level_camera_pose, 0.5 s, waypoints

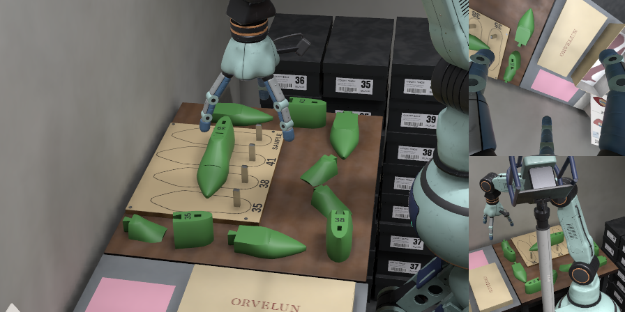R 2 678 1131, 0 100 0, -27 0 -96, 142, tips 0 -82 147, 71 41 147, -71 41 147. Base. Camera 1858, -2 56 83, 100 4 0
R501670533500600500473500404142t500500500i500500500m500500500 B500500500

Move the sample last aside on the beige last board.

R491697569500600500426500433142
